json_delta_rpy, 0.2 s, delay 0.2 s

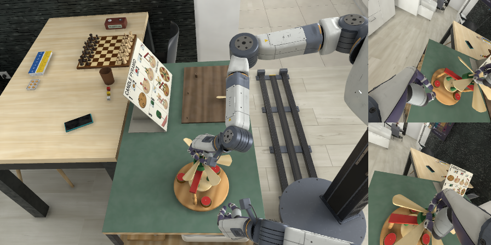R 641 -156 211, 16 -2 -99, 52 -85 10, 0, tips 18 36 106, 20 53 108, 7 44 65, -10 42 58, -22 41 53. L 621 37 194, -28 -77 -57, -91 3 41, 0, tips 15 -37 124, 16 -57 126, 6 -44 74, -10 -40 66, -22 -39 59. Base. Camera 810 367 1084, -16 -62 -77, -94 34 -9

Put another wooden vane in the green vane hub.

{"right": {"position": {"x": 0.0, "y": 0.0, "z": -3.0}}}
